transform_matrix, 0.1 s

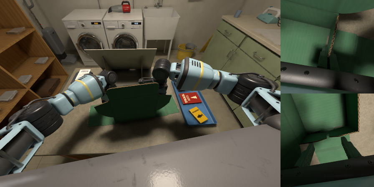R 479 -162 89, 1 1 -100, 100 -1 1, 71. L 474 80 23, -49 1 -87, 1 100 0, 3. Base. Head -10 52. Camera 151 -13 576, 61 -11 -78, -18 -98 0
right matrix: 0.009 1.000 0.007 0.479 1.000 -0.009 0.007 -0.162 0.007 0.006 -1.000 0.089; gripper: 0.071
left matrix: -0.874 0.013 -0.486 0.474 0.012 1.000 0.006 0.080 0.486 -0.001 -0.874 0.023; gripper: 0.003
base: 0.000 0.000 0.000
head: -0.178 0.900

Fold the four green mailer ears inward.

right matrix: -0.139 0.990 0.014 0.480 0.990 0.139 0.007 -0.191 0.005 0.015 -1.000 0.102; gripper: 0.067
left matrix: -0.874 0.016 -0.485 0.473 0.012 1.000 0.012 0.082 0.485 0.005 -0.874 0.022; gripper: 0.000
head: -0.176 0.899
